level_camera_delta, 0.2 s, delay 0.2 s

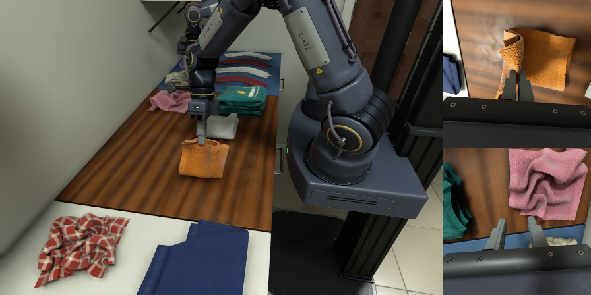R -134 422 1077, -11 99 -3, -97 -10 21, 34. L -67 445 625, -5 96 -27, 20 27 94, 4. Base. Camera 1349, -2 61 80, 100 3 0

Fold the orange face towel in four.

R500500500 L510538553484500504496 B500500500
